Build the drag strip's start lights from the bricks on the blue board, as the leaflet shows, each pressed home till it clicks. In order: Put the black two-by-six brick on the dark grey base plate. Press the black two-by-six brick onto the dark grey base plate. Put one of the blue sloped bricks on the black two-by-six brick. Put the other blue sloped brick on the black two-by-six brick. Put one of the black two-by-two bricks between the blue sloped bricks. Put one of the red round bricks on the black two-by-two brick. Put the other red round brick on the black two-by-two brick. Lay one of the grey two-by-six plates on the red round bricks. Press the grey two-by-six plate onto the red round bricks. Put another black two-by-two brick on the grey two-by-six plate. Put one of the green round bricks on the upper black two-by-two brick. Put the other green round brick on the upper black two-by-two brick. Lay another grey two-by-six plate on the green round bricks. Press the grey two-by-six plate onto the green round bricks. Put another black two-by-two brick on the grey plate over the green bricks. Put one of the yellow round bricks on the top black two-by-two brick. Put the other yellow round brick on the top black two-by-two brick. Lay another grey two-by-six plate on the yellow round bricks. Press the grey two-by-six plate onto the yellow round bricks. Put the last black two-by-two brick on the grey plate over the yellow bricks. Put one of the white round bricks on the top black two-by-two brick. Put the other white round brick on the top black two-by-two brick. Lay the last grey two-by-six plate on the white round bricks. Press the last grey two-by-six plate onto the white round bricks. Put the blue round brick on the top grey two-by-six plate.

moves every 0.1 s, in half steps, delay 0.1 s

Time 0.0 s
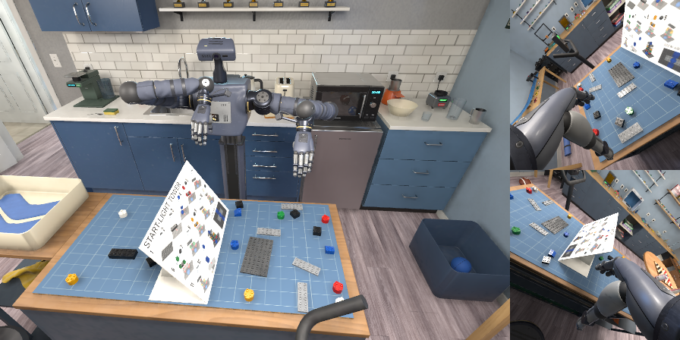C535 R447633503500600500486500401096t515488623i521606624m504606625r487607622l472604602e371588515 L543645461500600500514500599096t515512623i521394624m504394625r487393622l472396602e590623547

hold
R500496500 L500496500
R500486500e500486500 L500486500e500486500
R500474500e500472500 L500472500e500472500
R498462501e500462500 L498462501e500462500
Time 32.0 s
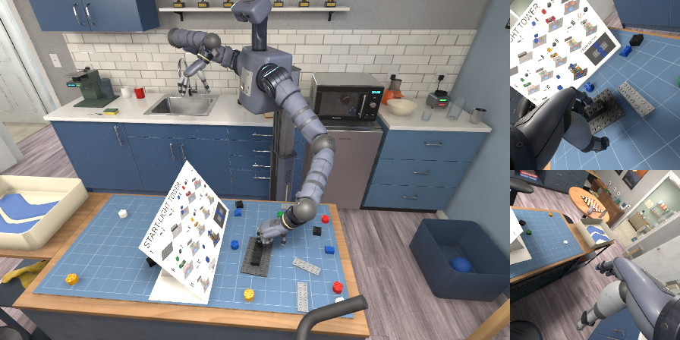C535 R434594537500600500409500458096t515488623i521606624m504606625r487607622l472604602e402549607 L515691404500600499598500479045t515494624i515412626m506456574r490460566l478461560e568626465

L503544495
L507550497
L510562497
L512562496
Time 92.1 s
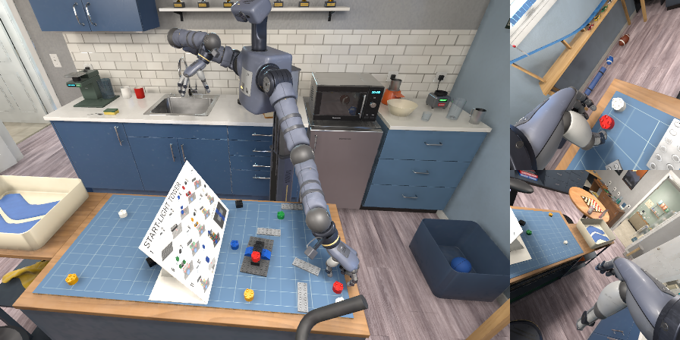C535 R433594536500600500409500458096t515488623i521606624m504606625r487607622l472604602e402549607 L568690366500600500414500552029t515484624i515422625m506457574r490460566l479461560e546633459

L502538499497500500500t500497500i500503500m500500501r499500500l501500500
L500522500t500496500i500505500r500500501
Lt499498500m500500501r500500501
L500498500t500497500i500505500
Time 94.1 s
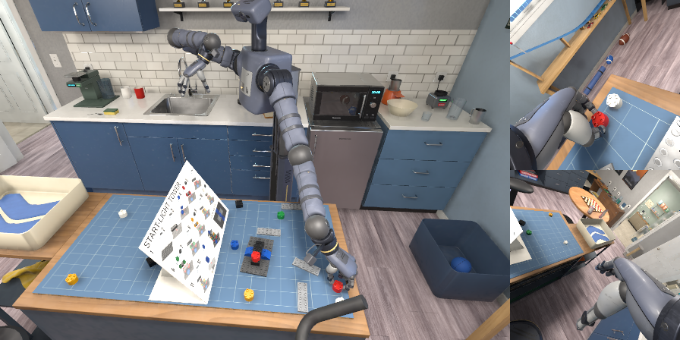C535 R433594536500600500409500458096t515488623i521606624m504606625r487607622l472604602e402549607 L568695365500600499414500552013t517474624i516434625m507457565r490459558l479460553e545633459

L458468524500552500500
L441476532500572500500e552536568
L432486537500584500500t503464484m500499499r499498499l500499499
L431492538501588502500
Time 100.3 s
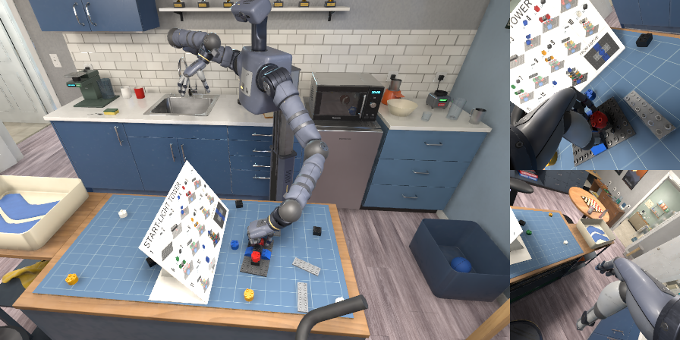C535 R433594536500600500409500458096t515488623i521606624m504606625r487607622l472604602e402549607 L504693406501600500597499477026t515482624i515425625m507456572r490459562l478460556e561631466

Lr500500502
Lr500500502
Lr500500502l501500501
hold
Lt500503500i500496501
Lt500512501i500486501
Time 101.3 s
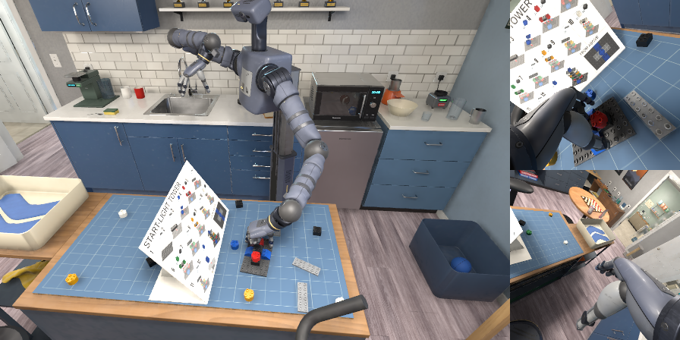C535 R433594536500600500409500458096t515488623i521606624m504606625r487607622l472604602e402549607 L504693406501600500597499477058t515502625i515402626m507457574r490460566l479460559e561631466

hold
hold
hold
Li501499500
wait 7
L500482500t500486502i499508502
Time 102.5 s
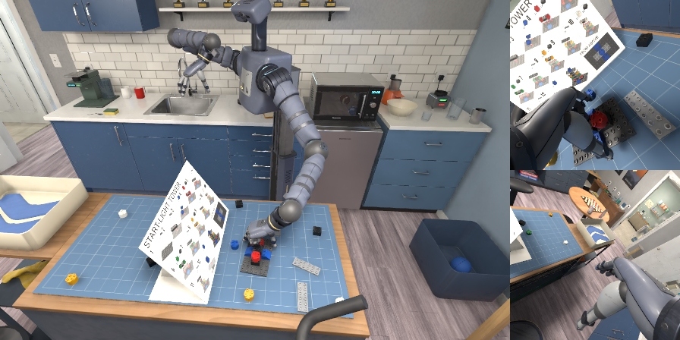C535 R433594536500600500409500458096t515488623i521606624m504606625r487607622l472604602e402549607 L504693406501600500597499477072t515512623i515394624m507457574r490460566l478461560e561631466

L502466499500498500500t500483500i499511502
L513462494500488500500t500484497i500512501
L530470489500474500500t500489490i500506499
L557492475500452500500t501489484
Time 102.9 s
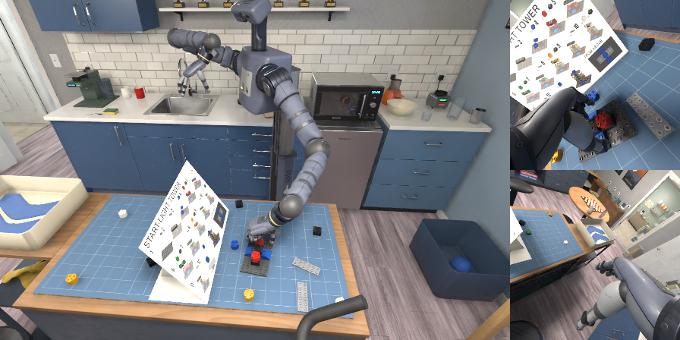C535 R433594536500600500409500458096t515488623i521606624m504606625r487607622l472604602e402549607 L505687405501600500598499481049t515496623i515407627m507457574r490460566l478461560e564630466

L582512465500430500500t501491486i500507489
L598524459500416500500t500495492i500510484
L604526454498410501500t500496497i501510483
L606528453498408501500i500503498
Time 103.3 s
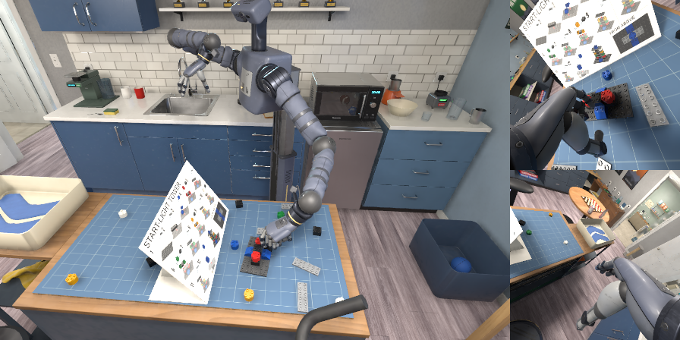C535 R433594536500600500409500458096t515488623i521606624m504606625r487607622l472604602e402549608 L521688398500600500596500528032t516484607i515418617m507457574r490460566l478461560e571632475

L600526455499410498500t501489498i501507502m500500498r500499498l501499498
L581522463499426498500t500498500i500501499m499500500r500499500l500499500
L560516472499446498500t501493498i502509493m500500498r500500498l500499498
L531510485499472498500t501489497i502513492m500500497r500500497l500500497
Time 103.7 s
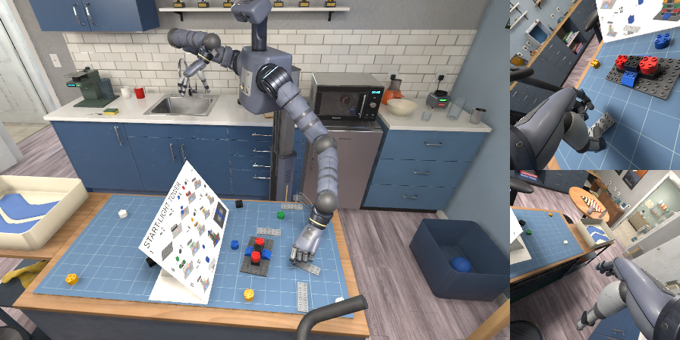C535 R433594536500600500409500458096t515488623i521606624m504606625r487607622l472604602e402549608 L542694388500600500561500579021t516477606i516425612m506457573r490459565l479461559e574635483

L509502495499490498500t500505501i500497499m500500501r500500501l500501501
L500500500i499493501r500500502l500500502
Lr500500502l500500502
Lr500500501l501500501
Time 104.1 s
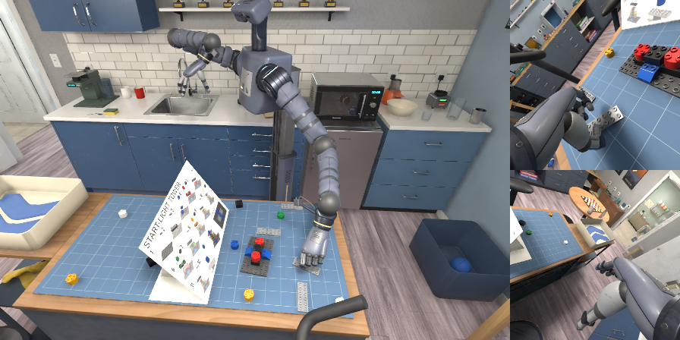C535 R433594536500600500409500458096t515488623i521606624m504606625r487607622l472604602e402549607 L546695386500600500549500587021t517478606i517427607m506457573r490460565l478461559e574636484

hold
hold
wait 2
L502520499
L505542496t500499500
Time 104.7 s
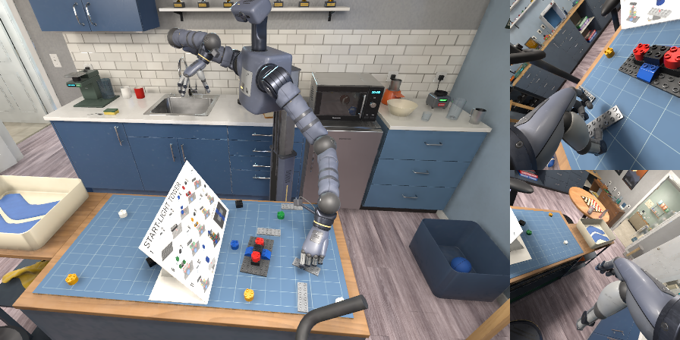C535 R433594536500600500409500458096t515488623i521606624m504606625r487607622l472604602e402549607 L546695387500600500550500587027t516482607i516424608m506457574r490460566l479461560e574636484

L503548497t500497499i500503499r500500499l500500499
L502542499t500496499i500503500r500501500
L500524500t500495499i500505500r500501500
Lt500497500i500504500r500500501
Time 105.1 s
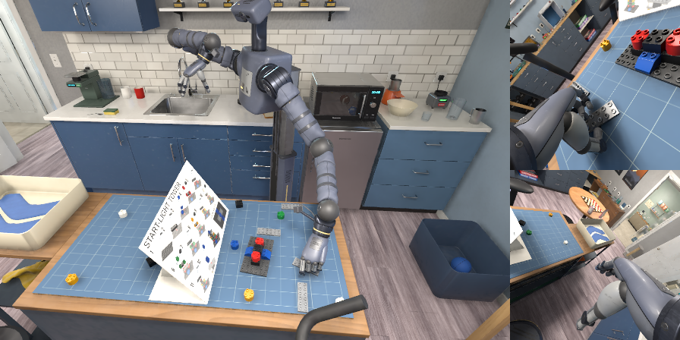C535 R433594536500600500409500458096t515488623i521606624m504606625r487607622l472604602e402549607 L547704386500600500550500587023t516480606i516426607m506457574r490460566l479461559e570638482

Li500504500r500499500l500500501
Li500504500
Lt501497500i501504500
Li501504500
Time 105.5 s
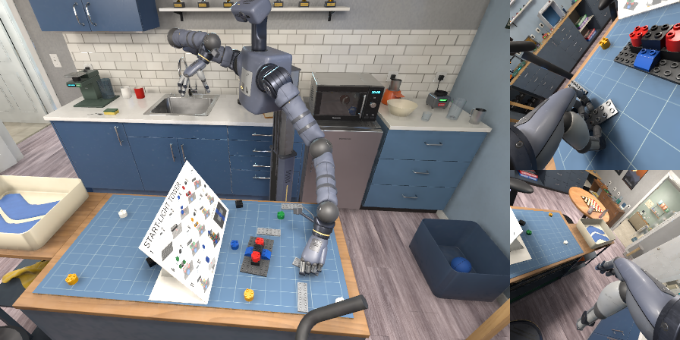C535 R433594537500600500409500458096t515488623i521606624m504606625r487607622l472604602e402549607 L547705386500600500550500587018t516477606i517431607m506457574r490460566l479461560e570638482

Lt501500500i500500501
Lt500496498i500505498m500500499r500500499l500500499
Lt500490497i501509496m500500497r500500497l501500497
L500502500t500487496i502513494
Lm500500497r500500497l501499497
Lt501486495i503514494m500500497r500500497l501500497
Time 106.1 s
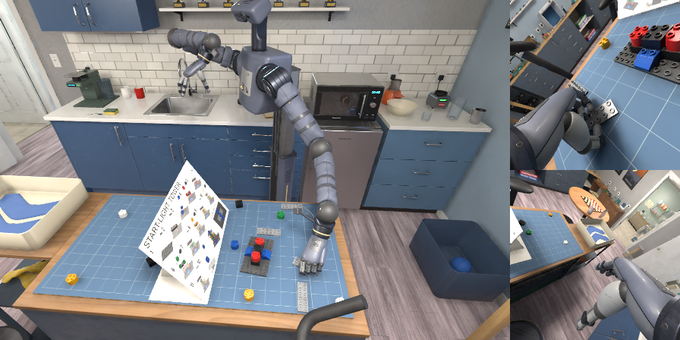C535 R433594537500600500409500458096t515488623i521606624m504606625r487607622l472604602e402549607 L547705386500600500550500587015t517475606i517433607m506457572r490460564l479461558e570638482

Lm500500497l501500498
Lm500500497r500500497l500500498
L500500500
L498488501m500500497r500500497l500500498
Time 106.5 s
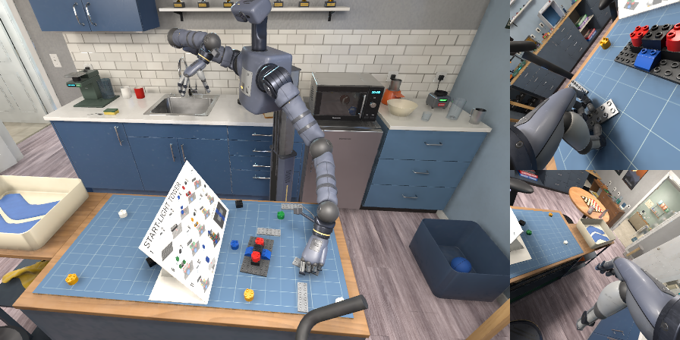C535 R433594537500600500409500458096t515488623i521606624m504606625r487607622l472604602e402549607 L547705386500600500549500587015t518475606i518433608m506457568r490460561l479461555e570638482

L497474500
L491456502500508500500t500486494m500500497r500499498l500499498
L481446505500516500500
L460450511500534500500
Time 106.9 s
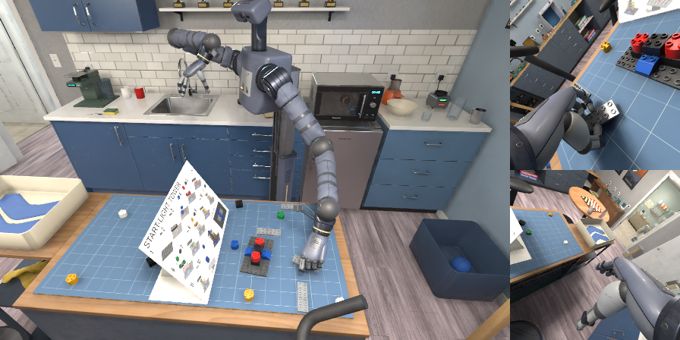C535 R433594536500600500409500458096t515488623i521606624m504606625r487607622l472604602e402549607 L546700386501600500551500586015t518475607i519433608m506456565r490460558l479460553e572637483

L439462516500552500500m500499499r499499499l500499499
L418470520501568502500
L405472523501578502500
L402472525500582500500t501486494r500499499
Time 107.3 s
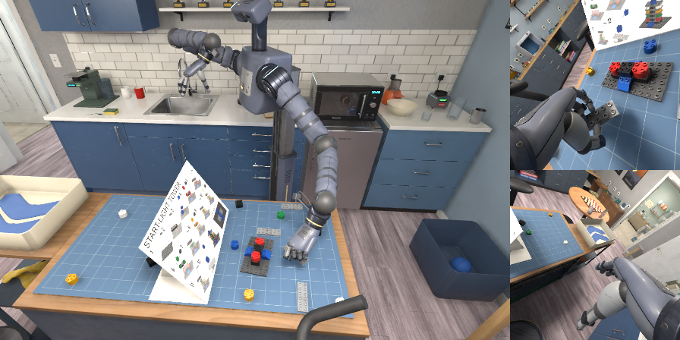C535 R433594537500600500409500458096t515488623i521606624m504606625r487607622l472604602e402549608 L534691390500600500578500562015t517475607i519433608m506456563r490458557l478459551e573633478

L402474525500582500500
L406476524501578502500
L415480522501572502500
L436492516500554500500
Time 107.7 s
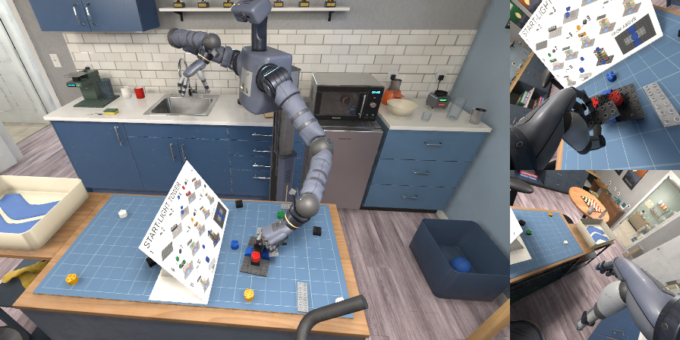C535 R433594536500600500409500458096t515488623i521606624m504606625r487607622l472604602e402549607 L513685395500600499600500507015t517475607i519433608m506456563r490458556l478459551e565629466

L459506510500534500500
L481508505501518502500
L494502502
hold
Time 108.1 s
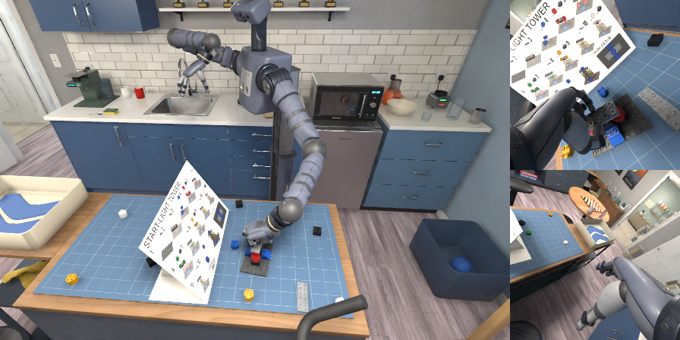C535 R433594536500600500409500458096t515488623i521606624m504606625r487607622l472604602e402549607 L503685397500600499597500477015t517475607i519433608m506456563r490458556l478459551e557627459

hold
hold
hold
hold
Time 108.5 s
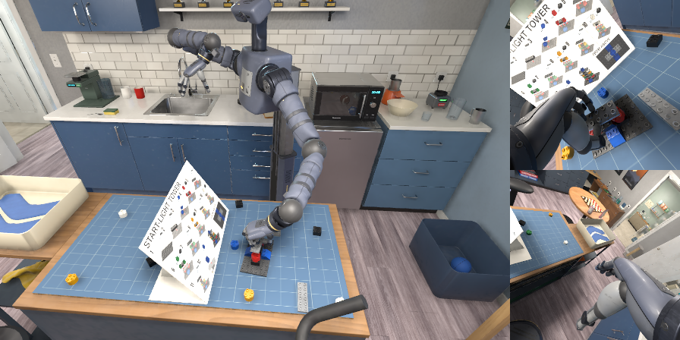C535 R433594536500600500409500458096t515488623i521606624m504606625r487607622l472604602e402549607 L503685398500600499597500477015t517475607i519433608m506456563r490458556l478459551e557627459

hold
hold
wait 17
Lt502486494r500499500
hold
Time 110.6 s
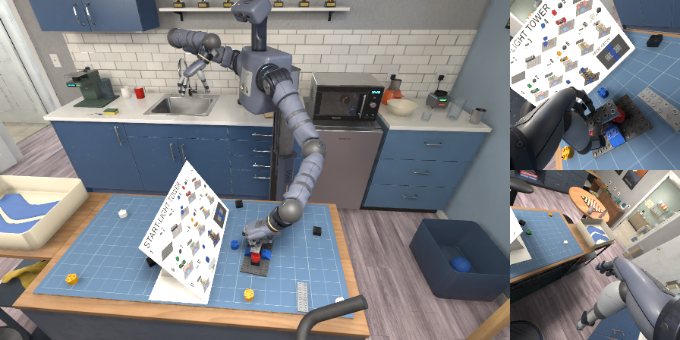C535 R433594536500600500409500458096t515488623i521606624m504606625r487607622l472604602e402549607 L503685398500600499597500477015t517475607i519433608m506456563r490458556l478459551e557627459

hold
hold
hold
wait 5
L498512501502498496500
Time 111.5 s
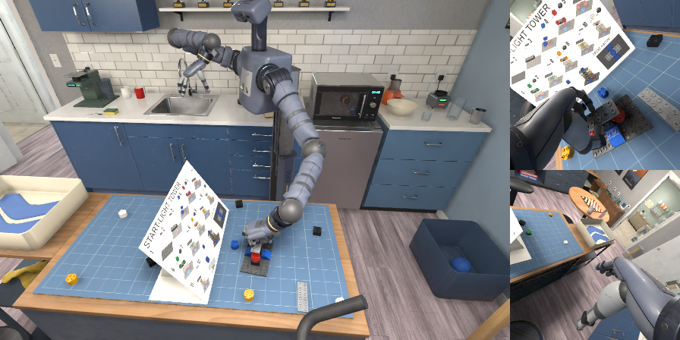C535 R433594536500600500409500458096t515488623i521606624m504606625r487607622l472604602e402549607 L503685398500600499597500477015t518475607i519433608m506456563r490457556l478459551e557627459

L497526500505496493500
L497530500
L499528498
L500522500
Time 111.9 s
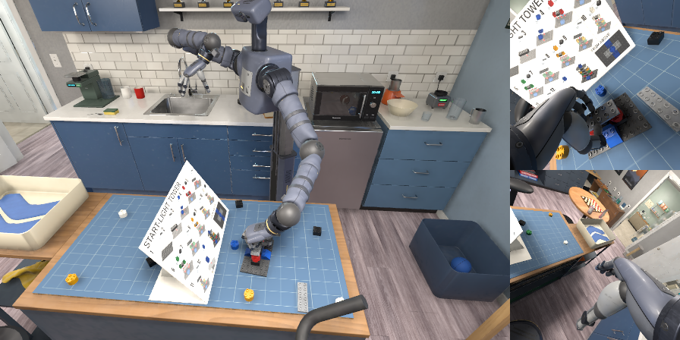C535 R433594536500600500409500458096t515488623i521606624m504606625r487607622l472604602e402549607 L502689398502600502598498479015t518475607i519433608m506456563r490457556l478459551e555628459

L500512500
L501506502
hold
hold
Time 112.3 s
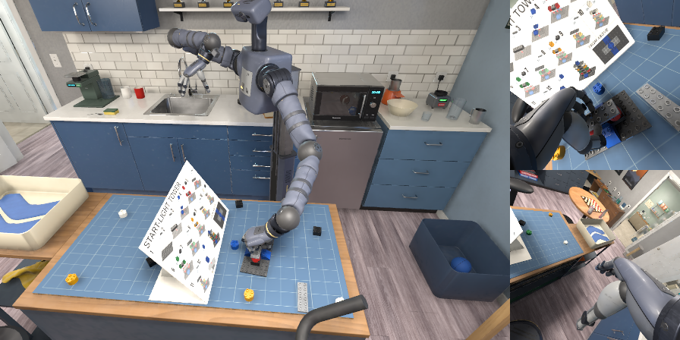C535 R433594536500600500409500458096t515488623i521606624m504606625r487607622l472604602e402549607 L502692397502600501598498479015t518475607i519433608m506456563r490457556l478459551e553629459

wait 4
L501506502
L501510502
L500514500
L500516500
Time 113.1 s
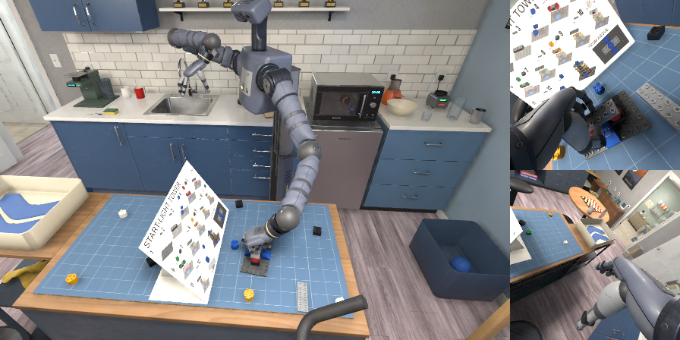C535 R433594537500600500409500458096t515488623i521606624m504606625r487607622l472604602e402549607 L502693397502600501598498479015t518475606i519433608m506456563r490457556l478459551e553629459

L500512500
L501510502t501489497i501511496
L501508502t500496499i500504499
Lt500501500i500499500
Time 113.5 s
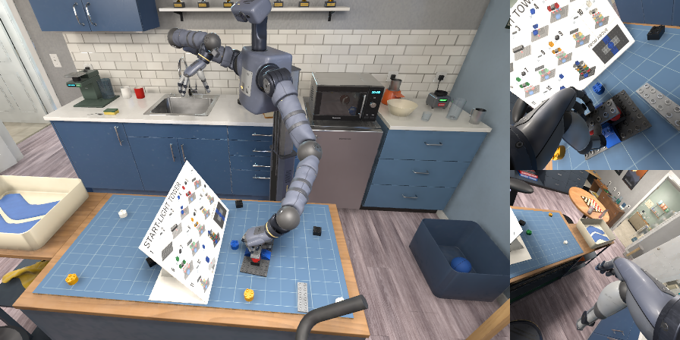C535 R433594537500600500409500458096t515488623i521606624m504606625r487607622l472604602e402549607 L502693397502600501598498479016t518475606i519433608m506456563r490457556l478459551e553629459

Lt500502500i500498500
Lt500504500i500497500
Lt500505500i500496500
Lt499506500i499494500m500501505r500502503l500500503
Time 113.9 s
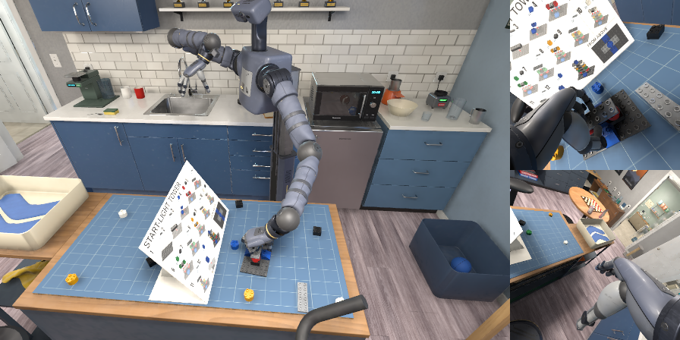C535 R433594536500600500409500458096t515488623i521606624m504606625r487607622l472604602e402549608 L503694398503600502598498479020t518478606i518430608m506456563r490457556l478459551e553629459

Lt498503500i498495500m500500506r500501503l500501503
Lm500500506r500502507l501502506
Lm500500506r500500504l500501503
L500496500t499504502i499496502m500501505r500500504l500500503
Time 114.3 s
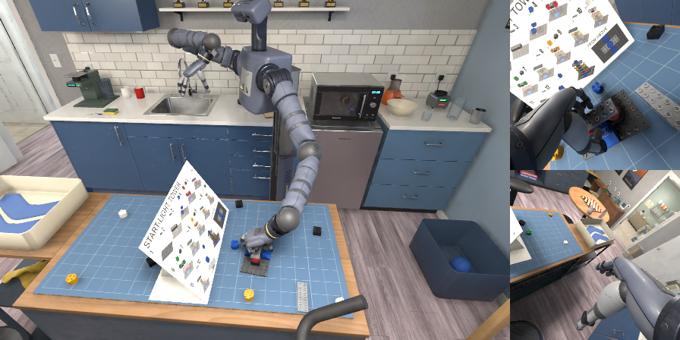C535 R433594536500600500409500458096t515488623i521606624m504606625r487607622l472604602e402549608 L503694398503600502598498479026t517482606i517424608m506456569r490459561l479460556e553629459

L500480500t499509510i499491511r500500502l500500502
L500460500t499510512m500500502r500500502
L500452500
L504456502t499503503i500497502r500501501l501500501
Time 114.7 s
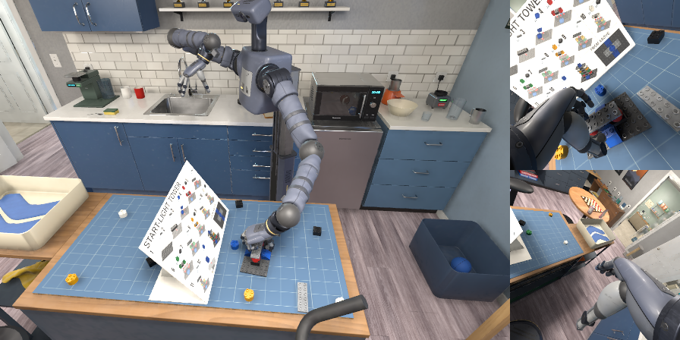C535 R433594536500600500409500458096t515488623i521606624m504606625r487607622l472604602e402549607 L502688398502600501598498479040t515491617i515415618m506457574r490459564l478460558e555628459

L520476512t499501501r500501501e532488510
L542494523500500503500t500501500
L557502529498500504500r500500501
L559502529498500504500t500502502i499499503
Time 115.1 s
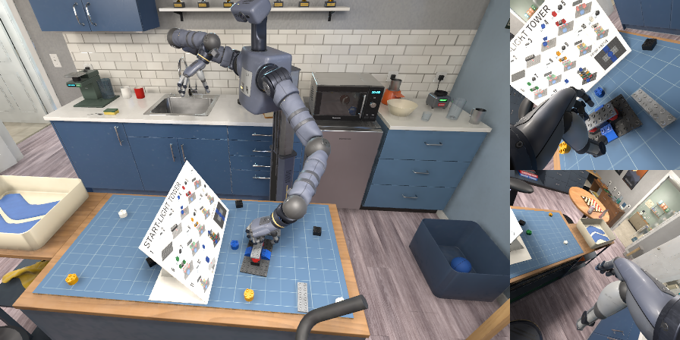C535 R433594536500600500409500458096t515488623i521606624m504606625r487607622l472604602e402549607 L508684401501600501598499479043t515493619i515413619m506457574r490460565l479460559e561626461

L538500518t500501502i500499503
hold
Lt500500501
hold
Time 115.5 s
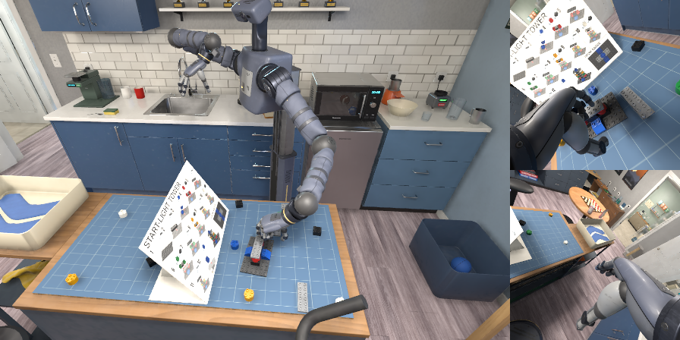C535 R434594537500600500409500458096t515488623i521606624m504606625r487607622l472604602e402549608 L515684404500600500598500479045t515494621i515412622m506457574r490459566l479460559e568627466

hold
hold
L500510503
L497522503
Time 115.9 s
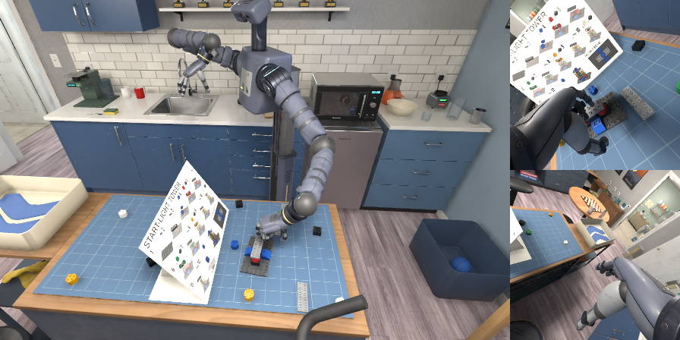C535 R433594536500600500409500458096t515488623i521606624m504606625r487607622l472604602e402549607 L515684404500600500598500479045t515494621i515412622m506457574r490459566l479460559e568627466

L497532500
L500536497
L506538498t499500500
L509544498i498499501
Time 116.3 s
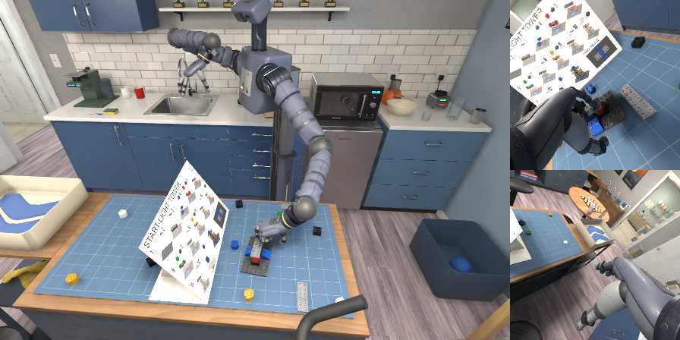C535 R433594537500600500409500458096t515488623i521606624m504606625r487607622l472604602e402549607 L514688404498600500598502479044t515494621i516413621m506457574r490459566l479460559e565628466

L507544497
Li499499502
L503528497t501500500
L502512499
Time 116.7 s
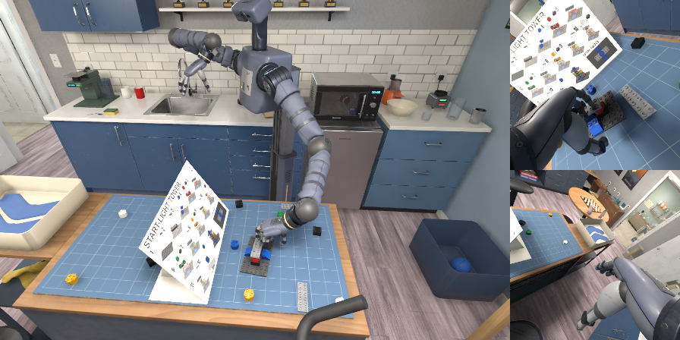C535 R434594538500600499409500458096t515488623i521606624m504606625r487607622l472604602e402549607 L514689404495600500597505478045t514494621i515412621m506457574r490459566l479460559e564629466

L500500500i499499503
L498492501
L498482501
L497474497
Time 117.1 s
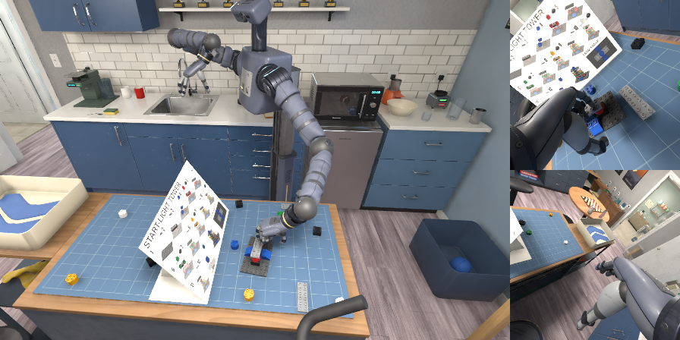C535 R433594536500600500409500458096t515488623i521606624m504606625r487607622l472604602e402549608 L514687404499600501598501479045t515494621i514412624m506457574r490459566l479460559e566629467

L494476477i501500499
L490488456
L487500446t499501500
L489506448i500500499
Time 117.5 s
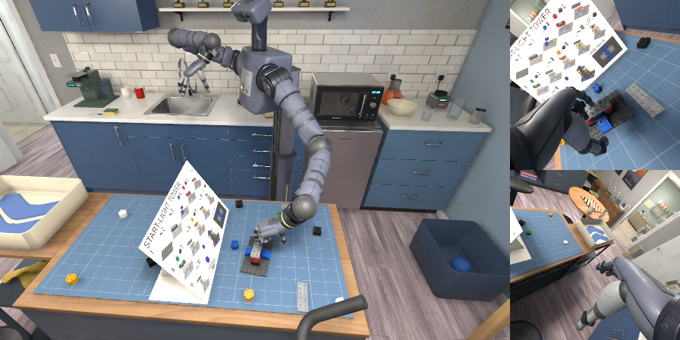C535 R433594537500600500409500458096t515488623i521606624m504606625r487607622l472604602e402549608 L513684398500600500598500479045t515494621i515412623m506457574r490459566l479460559e563626462

L493514469t499500500
L498522491t499500500
L504534502
L504540499
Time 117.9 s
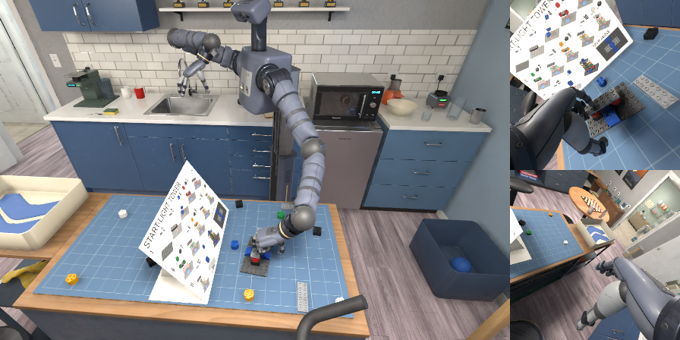C535 R433594536500600500409500458096t515488623i521606624m504606625r487607622l472604602e402549607 L512687392500600501598500479045t514494621i515412622m506457574r490459566l479460559e556624457

L507550497
L509560495
L509558495
L506552498t501500500i500501503
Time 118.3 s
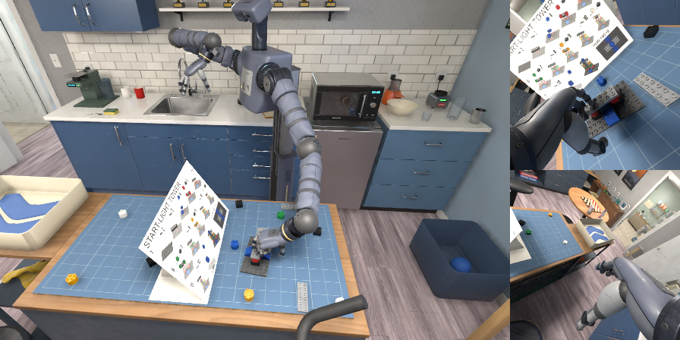C535 R434594539500600499409499458096t515488623i521606624m504606625r487607622l472604602e402549607 L512689392495600500597505478046t513494621i515411620m506457574r490459566l479460559e551625455

L503534500
L500514503t501500500i499502504
L498502504
L498490504e522490505
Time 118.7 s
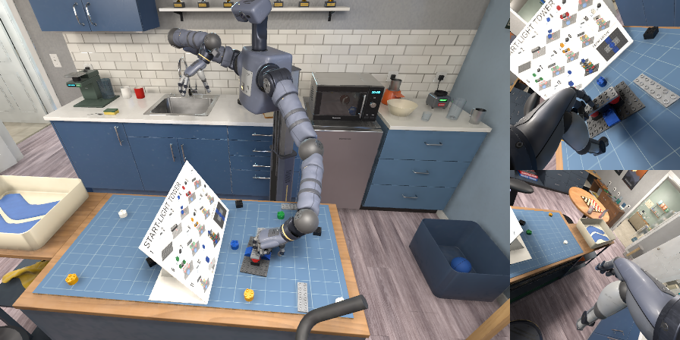C535 R434594537500600500409500458096t515488623i521606624m504606625r487607622l472604602e402549607 L512688392496600501598504478045t514494621i515412622m506457574r490459566l479460559e553625456

L500480503i500500501
L498472501i501500500
L500480503i501499499
Lt499500500
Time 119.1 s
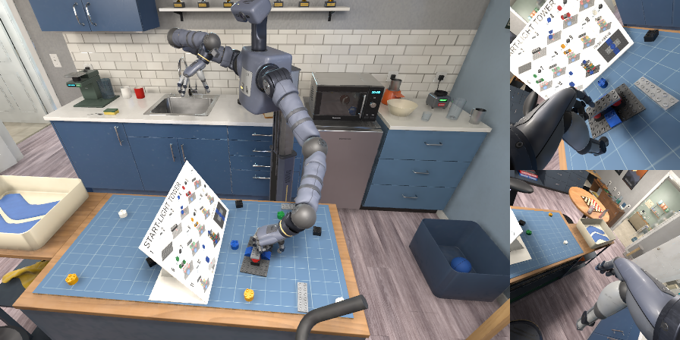C535 R433594536500600500409500458096t515488623i521606624m504606625r487607622l472604602e402549608 L511684392500600500598500479044t515494621i515413624m506457574r490459566l479460559e557623457

L500500500
hold
hold
hold
